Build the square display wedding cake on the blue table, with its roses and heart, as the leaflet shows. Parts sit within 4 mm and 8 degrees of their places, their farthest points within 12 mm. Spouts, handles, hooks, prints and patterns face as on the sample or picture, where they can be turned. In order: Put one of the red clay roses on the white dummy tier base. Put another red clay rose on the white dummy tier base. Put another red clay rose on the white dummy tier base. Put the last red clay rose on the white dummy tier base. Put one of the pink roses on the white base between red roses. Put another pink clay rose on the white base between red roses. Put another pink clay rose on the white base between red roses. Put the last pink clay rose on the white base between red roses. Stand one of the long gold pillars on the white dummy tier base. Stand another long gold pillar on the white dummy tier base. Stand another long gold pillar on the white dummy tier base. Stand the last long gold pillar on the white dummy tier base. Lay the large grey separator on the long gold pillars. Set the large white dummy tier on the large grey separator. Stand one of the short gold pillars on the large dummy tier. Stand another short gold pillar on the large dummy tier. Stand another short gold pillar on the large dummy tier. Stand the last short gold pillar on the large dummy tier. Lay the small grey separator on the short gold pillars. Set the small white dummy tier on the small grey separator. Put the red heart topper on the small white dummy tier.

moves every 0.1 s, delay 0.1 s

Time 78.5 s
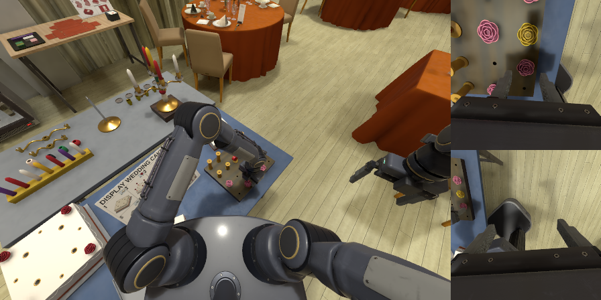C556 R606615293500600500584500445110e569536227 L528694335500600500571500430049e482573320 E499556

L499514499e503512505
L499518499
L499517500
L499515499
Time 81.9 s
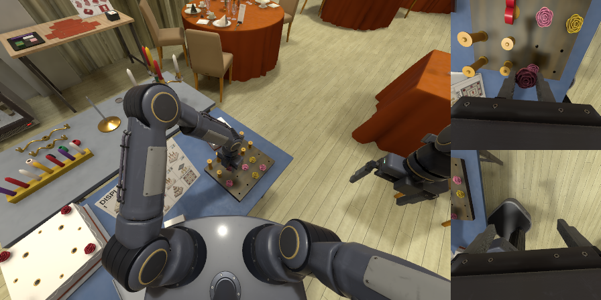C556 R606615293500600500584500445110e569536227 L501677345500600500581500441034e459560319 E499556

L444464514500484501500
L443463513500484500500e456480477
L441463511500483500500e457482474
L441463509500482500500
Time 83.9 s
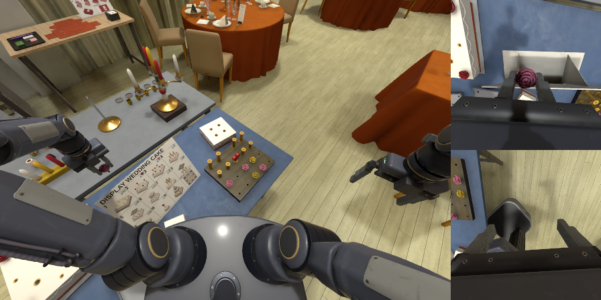C556 R606615293500600500584500445110e570536227 L380643321500600500560500580034e413537270 E499556

L465513444500478500500
L467516442500479501500
L471520441500480500500
L473523441499481500500
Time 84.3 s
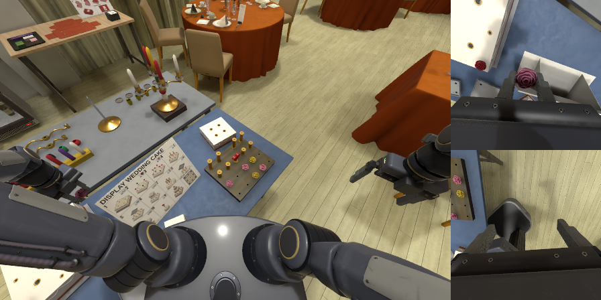C556 R606615293500600500584500445110e570536227 L366649298500600500532500595034e412537265 E499556

L476526441499482500500
L479528442500483501500
L481529440500482501500
L483528440500483501500
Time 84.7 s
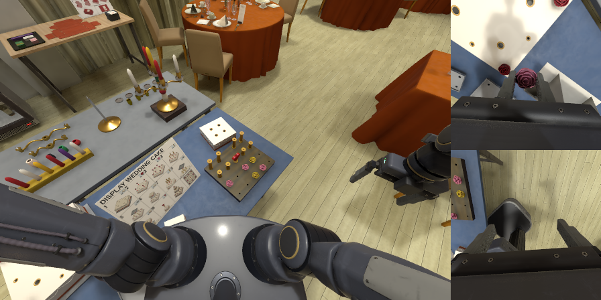C556 R606615293500600500584500445110e570536227 L356661274500600500507500600034e406540266 E499556

L484528441500485500500
L486527442500487500500
L489524449499492500500
L492519459
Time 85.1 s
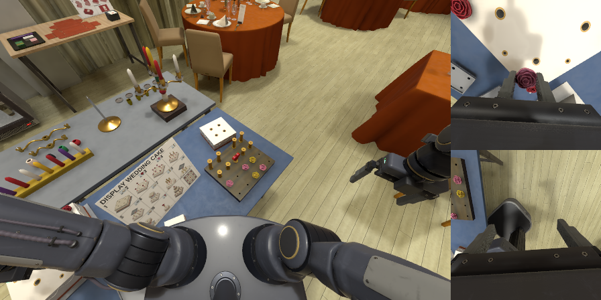C556 R606615293500600500584500445110e570536227 L350672250501600500486500599034e394548265 E499556

L495513472
L497508482
L499504491
hold
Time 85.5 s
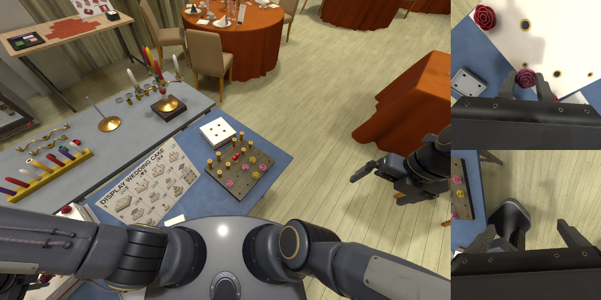C556 R606615293500600500584500445110e570536227 L348678239500600500485500599034e387554261 E499556

L500499500
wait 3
L501499501
L502499501
hold
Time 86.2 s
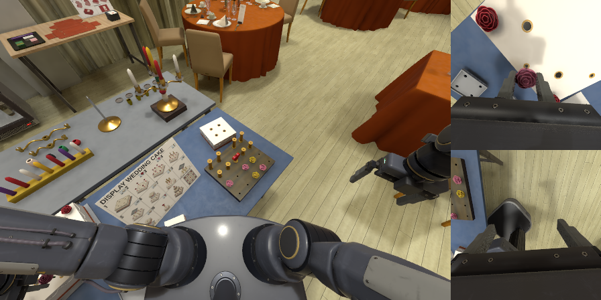C556 R606615293500600500584500445110e570536227 L348678239500600500485500599034e387555260 E499556

hold
hold
L502504500
L502509501
L502512501
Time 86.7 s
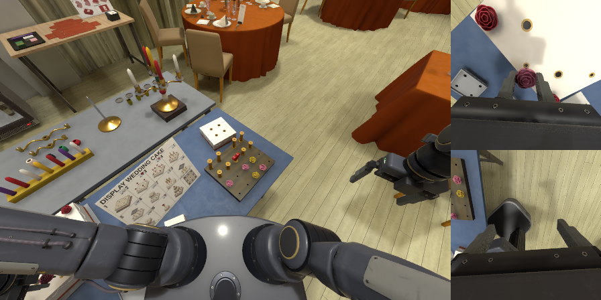C556 R606615293500600500584500445110e570536227 L348678239500600500485500599034e386555260 E499556

L501513500
L501512499
L501511500
L500510500
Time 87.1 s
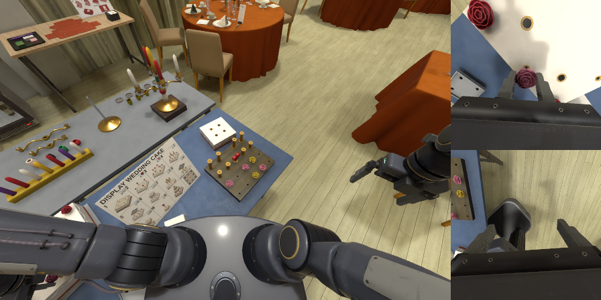C556 R606615293500600500584500445110e570536227 L349684239500600500485501599034e384558260 E499556

L500510500
L501511500501500500500
L501511500
L501510500
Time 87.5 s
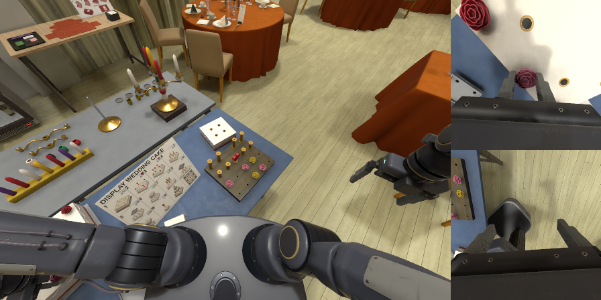C556 R606615293500600500584500445110e570536227 L348688239500600500485500599034e381561259 E499556

L501507500
L501504500
hold
hold
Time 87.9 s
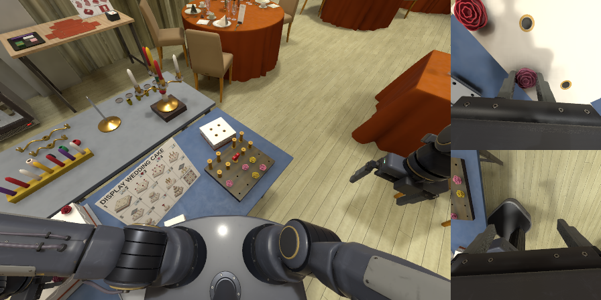C556 R606615293500600500584500445110e569536227 L348690239500600500485500599034e380563259 E499556

L501502500
L501500500500500500515
hold
hold
hold
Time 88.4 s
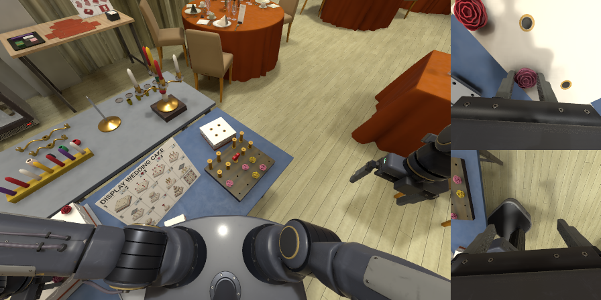C556 R606614293500600500584500445110e570536227 L349690239500600500485500599046e380562259 E499556

L500498500
L500494500
L501490500
L501486500
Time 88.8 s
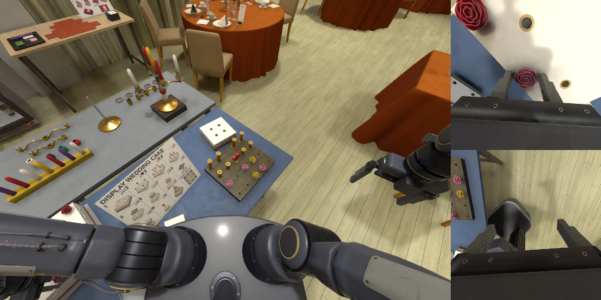C556 R606614293500600500584500445110e570536227 L348689239500600500485500599049e381562259 E499556

L501483501
L502480507
L505476515
L509469527
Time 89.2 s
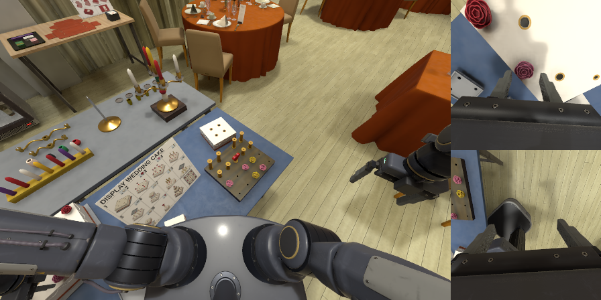C556 R606614293500600500584500445110e570536227 L349682241500600500485500599049e384557260 E499556

L513463537500501500500
L517460546500506500500
L519462549500511500500
L520464549500514499500
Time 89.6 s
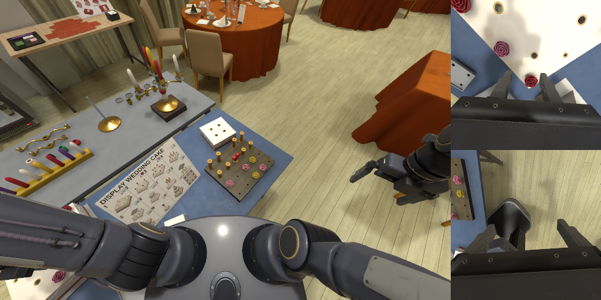C556 R606615293500600500584500445110e570536227 L354667256499600500490500600049e397546265 E499556

L522463551500515499500
L523464551500515500500
L525468551500515500500
L527475552500516499500
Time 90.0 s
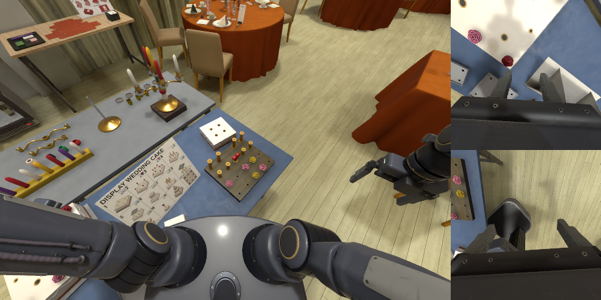C556 R606615293500600500584500445110e570536227 L363652278499600500512500599049e412536261 E499556

L530481555500518499500
L533489555500519500500
L536494556500520500500
L539498554501520500500
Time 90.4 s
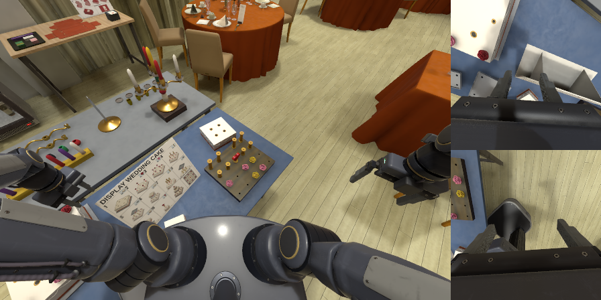C556 R606615293500600500584500445110e570536227 L376645300500600500537501593049e416534258 E499556

L540500552501520499500
L542500549500520499500
L544500547500520500500
L547500545501521500500
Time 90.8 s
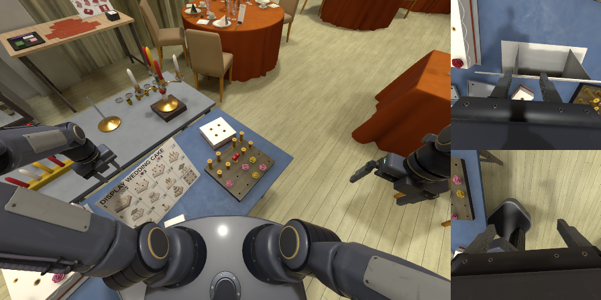C556 R606615293500600500584500445110e570536227 L393645322500600499562501578049e415535265 E499556

L548500543501521499500e498506526
L551499542500522499500e499507529
L553500539500522500500
L556500535501522500500
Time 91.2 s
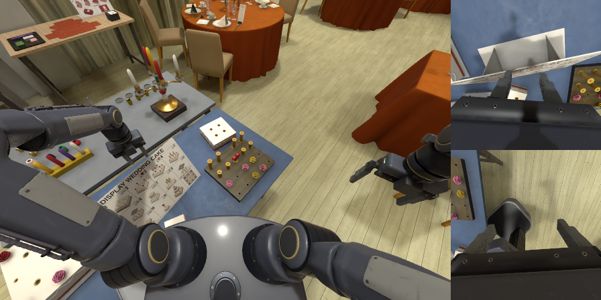C556 R606615293500600500584500445110e570536227 L413645340500600499583500556049e415538276 E499556

L557500532501522500500
L559500529500522499500
L561502526500521500500
L560505522501520500500
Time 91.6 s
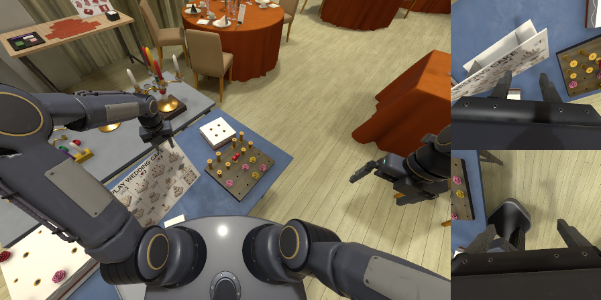C556 R606615293500600500584500445110e569536227 L437645353500600499596500527049e419541289 E499556

L560510519501521499500
L560516516500521499500
L560522513500519500500
L560526510500519500500
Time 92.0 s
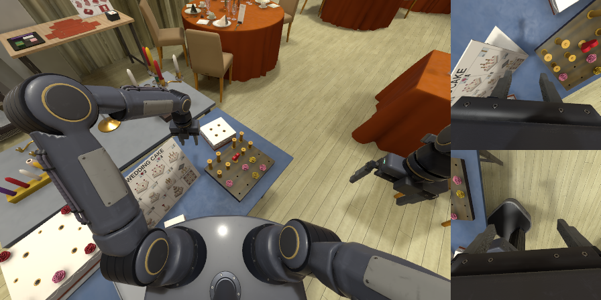C556 R606615293500600500584500445110e569536227 L462650361500600499600500498049e428547303 E499556

L559528508501518499500
L559528505501518499500
L558528503501517500500e535527526
L559528501500517500500
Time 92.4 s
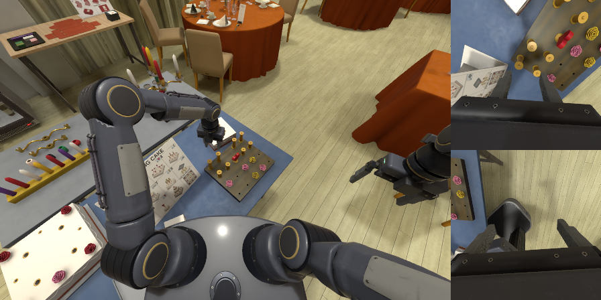C556 R606615293500600500584500445110e569536227 L487662364500600500596500472049e442556316 E499556

L557527500500516499500
L559528498501517499500
L557528496501516500500
L559529494500516500500
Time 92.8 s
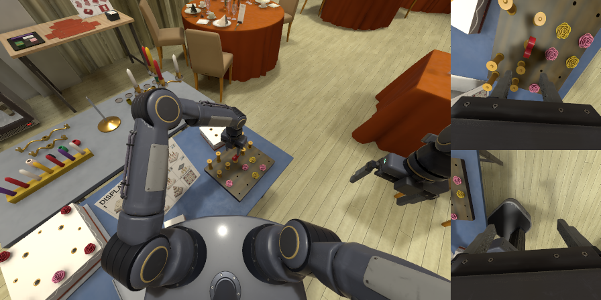C556 R606615293500600500584500445110e569536226 L511674364500600500587500450049e458568325 E499556

L557527494500515499500
L557527492501514499500
L553526491501512499500
L547523491
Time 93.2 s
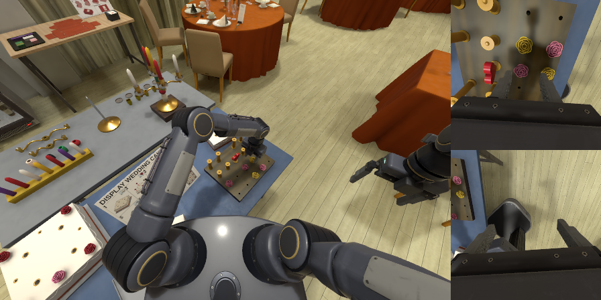C556 R606615293500600500584500445110e569536226 L535686361500600500575500433049e476583327 E499556

L537518493500503500500
L525512495
L516507496
L508503497501499499500
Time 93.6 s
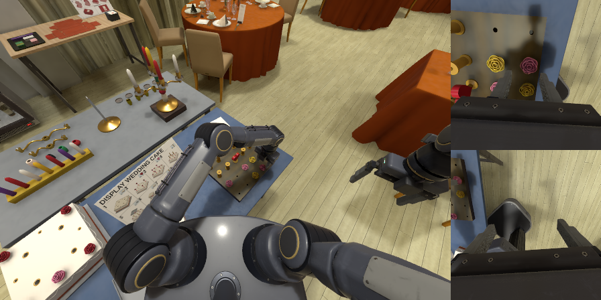C556 R606615293500600500584500445110e569536226 L549693359499600499571500430049e490595325 E499556

hold
hold
hold
hold
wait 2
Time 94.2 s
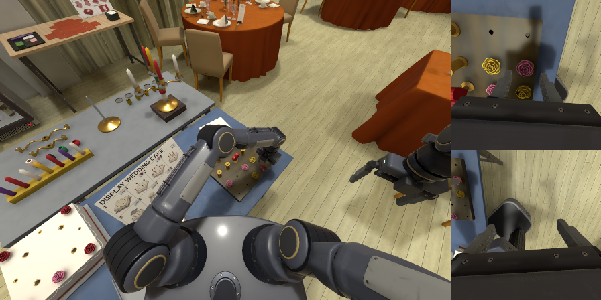C556 R606615293500600500584500445110e569536226 L550694359500600500572500430049e491596324 E499556

L498499499
hold
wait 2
L499506499
L499513500
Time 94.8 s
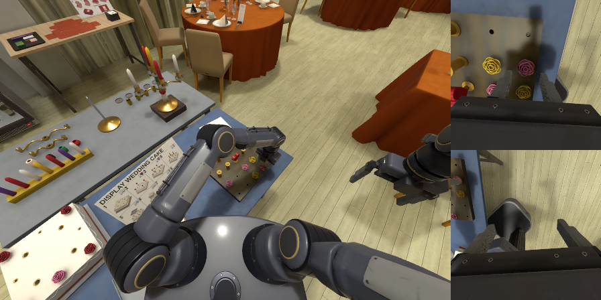C556 R606615293500600500584500445110e569536226 L550694359500600500572500430049e491596324 E499556

L499518500
L499518500
L499516499
L499513499
